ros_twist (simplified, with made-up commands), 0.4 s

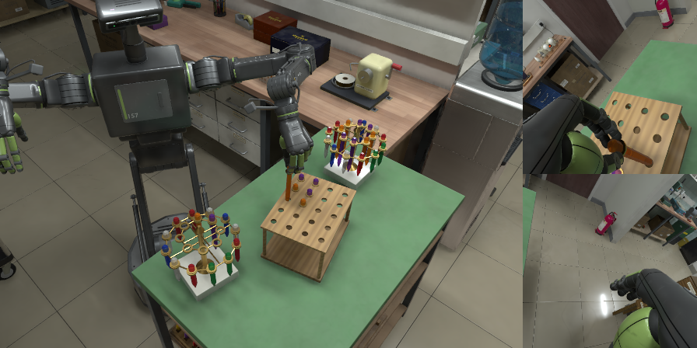R 397 -297 414, -1 0 -100, 100 0 -1, 96, tips 15 -12 123, 21 106 124, 4 106 125, -13 107 122, -28 104 102. L 480 379 287, 0 -1 -100, -98 -18 0, 10, tips 15 -35 125, 24 -60 125, 7 -60 125, -10 -41 61, -21 -40 55. Base. Camera 1297 84 1067, -71 18 -68, 25 97 0

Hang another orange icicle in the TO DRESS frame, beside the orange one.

right_twist: {linear: {x: 0.000, y: 0.000, z: 0.000}, angular: {x: 0.00, y: 0.00, z: 0.00}}
right_gripper: {position: 0.096}
right_thumb: {thumb_x: 0.000, thumb_y: 0.000, thumb_z: 0.000}
right_index: {index_x: 0.000, index_y: 0.000, index_z: 0.000}
right_middle: {middle_x: 0.000, middle_y: 0.000, middle_z: 0.000}
right_ring: {ring_x: 0.000, ring_y: 0.000, ring_z: 0.000}
right_little: {little_x: 0.000, little_y: 0.000, little_z: 0.000}
left_twist: {linear: {x: 0.014, y: -0.087, z: 0.173}, angular: {x: 0.02, y: -0.01, z: -0.08}}
left_gripper: {position: 0.000}
left_thumb: {thumb_x: 0.000, thumb_y: 0.000, thumb_z: 0.000}
left_index: {index_x: 0.000, index_y: 0.000, index_z: 0.000}
left_middle: {middle_x: 0.000, middle_y: 0.000, middle_z: 0.000}
left_ring: {ring_x: 0.000, ring_y: 0.000, ring_z: 0.000}
left_little: {little_x: 0.000, little_y: -0.003, little_z: -0.002}
cmd_vel: {linear: {x: 0.000, y: 0.000}, angular: {z: 0.000}}
